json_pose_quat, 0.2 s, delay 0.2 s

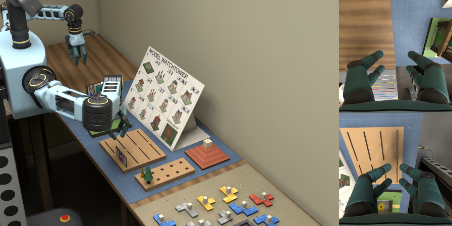R 322 -218 123, 0 1 -100, -99 -12 0, 16, tips 19 -16 131, 19 16 131, -19 16 131, -19 -16 131. L 329 319 190, 0 0 -100, 5 -100 0, 50, tips 19 33 131, 19 -33 131, -19 -33 131, -19 33 131. Base. Camera -178 -1845 1305, 34 77 -54, 91 -41 0
{"right": {"position": [0.322, -0.218, 0.123], "rotation": [0.005, -0.747, 0.665, 0.004], "gripper": 0.016, "thumb": [0.019, -0.016, 0.131], "index": [0.019, 0.016, 0.131], "middle": [-0.019, 0.016, 0.131], "ring": [-0.019, -0.016, 0.131]}, "left": {"position": [0.329, 0.319, 0.190], "rotation": [0.001, 1.000, 0.024, -0.001], "gripper": 0.050, "thumb": [0.019, 0.033, 0.131], "index": [0.019, -0.033, 0.131], "middle": [-0.019, -0.033, 0.131], "ring": [-0.019, 0.033, 0.131]}, "base": [0.000, 0.000, 0.000]}

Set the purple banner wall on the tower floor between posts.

{"right": {"position": [0.321, -0.265, 0.089], "rotation": [0.001, -0.748, 0.664, 0.000]}, "left": {"position": [0.329, 0.318, 0.190], "rotation": [0.000, 1.000, 0.024, -0.001], "thumb": [0.019, 0.033, 0.132], "middle": [-0.019, -0.032, 0.131], "ring": [-0.019, 0.032, 0.131]}}
